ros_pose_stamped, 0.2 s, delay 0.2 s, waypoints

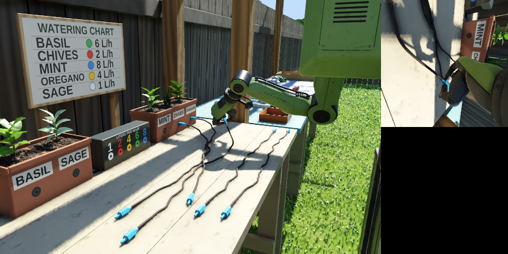R 441 -381 65, 1 -74 -67, 86 35 -37, 2, tips 17 35 105, 19 59 107, 7 45 62, -10 43 55. Base. Camera 50 750 370, 42 -87 -26, -90 -44 0
pose: {position: {x: 0.4412, y: -0.3811, z: 0.0651}, orientation: {x: 0.452, y: 0.794, z: -0.350, w: 0.206}}
gripper: {position: 0.0017}
thumb: {thumb_x: 0.0174, thumb_y: 0.0354, thumb_z: 0.1054}
index: {index_x: 0.0192, index_y: 0.0587, index_z: 0.1068}
middle: {middle_x: 0.0066, middle_y: 0.0454, middle_z: 0.0620}
ring: {ring_x: -0.0102, ring_y: 0.0431, ring_z: 0.0552}
base: {forward: 0.0000, left: 0.0000, turn_left: 0.000}

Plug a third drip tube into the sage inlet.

pose: {position: {x: 0.4752, y: -0.3421, z: 0.0762}, orientation: {x: 0.310, y: 0.850, z: -0.378, w: 0.195}}
gripper: {position: 0.0000}
thumb: {thumb_x: 0.0184, thumb_y: 0.0463, thumb_z: 0.0995}
index: {index_x: 0.0200, index_y: 0.0496, index_z: 0.1022}
middle: {middle_x: 0.0067, middle_y: 0.0456, middle_z: 0.0619}
ring: {ring_x: -0.0102, ring_y: 0.0423, ring_z: 0.0557}
base: {forward: 0.0001, left: 0.0000, turn_left: 0.001}
